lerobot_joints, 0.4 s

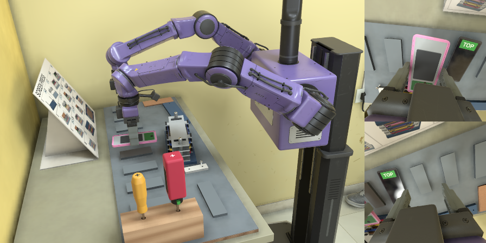R joints 134 -6 4 62 26 -86 32, 623 -180 104, 0 0 -100, -1 -100 0, 76. L joints 126 -1 40 61 -5 -88 64, 592 37 85, 0 0 -100, 4 -100 0, 70. Torso joints 655. Base. Camera 514 1118 662, -7 -89 -45, -99 11 -6
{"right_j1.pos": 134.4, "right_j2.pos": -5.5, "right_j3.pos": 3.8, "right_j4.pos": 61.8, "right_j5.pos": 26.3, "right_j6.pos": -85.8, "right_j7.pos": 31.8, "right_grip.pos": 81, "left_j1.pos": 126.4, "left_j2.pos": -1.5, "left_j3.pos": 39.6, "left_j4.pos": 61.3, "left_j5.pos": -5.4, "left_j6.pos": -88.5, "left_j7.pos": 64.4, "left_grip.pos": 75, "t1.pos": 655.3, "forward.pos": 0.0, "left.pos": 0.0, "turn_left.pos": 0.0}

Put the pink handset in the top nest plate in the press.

{"right_j1.pos": 134.4, "right_j2.pos": -5.6, "right_j3.pos": 3.7, "right_j4.pos": 61.9, "right_j5.pos": 26.2, "right_j6.pos": -85.6, "right_j7.pos": 31.7, "right_grip.pos": 81, "left_j1.pos": 133.3, "left_j2.pos": 7.2, "left_j3.pos": 50.5, "left_j4.pos": 74.9, "left_j5.pos": -10.8, "left_j6.pos": -93.6, "left_j7.pos": 42.6, "left_grip.pos": 69, "t1.pos": 656.5, "forward.pos": 0.0, "left.pos": 0.0, "turn_left.pos": 0.0}
